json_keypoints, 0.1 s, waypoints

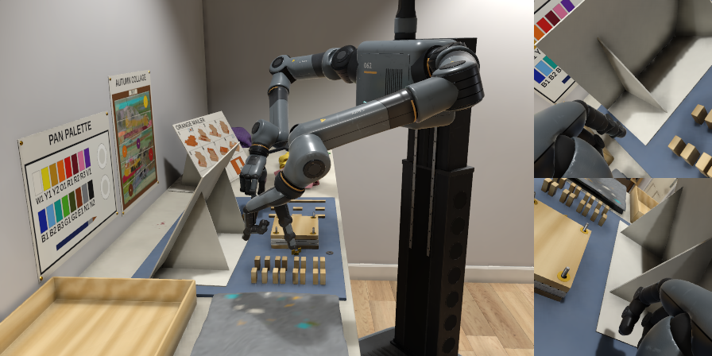R 453 -207 82, 0 -1 -100, 80 60 0, 17, tips 18 22 108, 26 67 109, 6 44 75, -13 40 66. L 669 262 144, 0 -1 -100, -61 80 -1, 70, tips 17 13 122, 29 -103 125, 6 -44 75, -13 -40 67. Base. Camera 1155 1179 557, -46 -85 -26, -88 48 -2
{"right": {"points": [452.6, -205.8, 202.1, 438.1, -217.7, 82.1, 467.7, -195.5, 82.1], "thumb": [17.7, 22.1, 107.6], "index": [25.8, 67.5, 108.7], "middle": [5.6, 43.8, 74.6], "ring": [-13.1, 40.2, 66.5]}, "left": {"points": [668.3, 263.2, 263.9, 641.8, 297.7, 143.4, 696.0, 226.4, 144.3], "thumb": [16.5, 12.6, 121.9], "index": [28.7, -103.0, 124.5], "middle": [5.6, -44.0, 74.9], "ring": [-13.1, -40.5, 67.0]}, "base": [0.0, 0.0, 0.000]}

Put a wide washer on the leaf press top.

{"right": {"points": [465.4, -229.9, 191.9, 449.5, -239.1, 72.0, 481.7, -222.4, 71.9], "thumb": [17.6, 23.1, 107.8], "index": [25.8, 66.5, 108.7], "middle": [5.6, 43.8, 75.7], "ring": [-13.1, 40.2, 67.5]}, "left": {"points": [667.5, 261.5, 264.4, 641.8, 297.0, 144.1, 695.4, 225.7, 144.7], "thumb": [16.6, 12.8, 122.2], "index": [29.2, -105.1, 124.3], "middle": [5.6, -44.2, 74.8], "ring": [-13.0, -40.7, 66.9]}, "base": [0.0, 0.0, 0.001]}
